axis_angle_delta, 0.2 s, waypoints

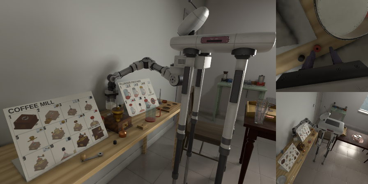R 738 223 71, 2 0 -100, 26 97 1, 47. Base. Camera -182 1087 490, 57 -78 -24, -80 -60 3

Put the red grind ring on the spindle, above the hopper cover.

position: 0.8 -2.2 -3.0; rotation: 0.00 -0.10 1.00 13.8
base: 0.0 -0.1 0.0
